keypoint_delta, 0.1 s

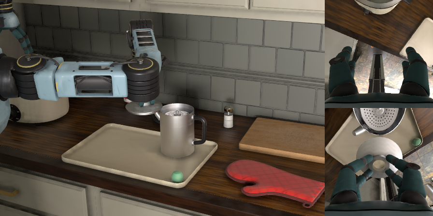R -75 560 1477, -1 100 0, 43 0 -90, 27, tips 19 -20 131, 19 23 131, -19 23 131, -19 -22 131. L -533 438 1650, 0 100 0, 100 0 -4, 112, tips 19 66 131, 19 -66 131, -19 -66 131, -19 66 131. Camera 773, -1 37 93, 100 3 0

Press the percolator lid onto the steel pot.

R551507523508500486495500513t499511497i500484495m500484495r500515496 L500500500
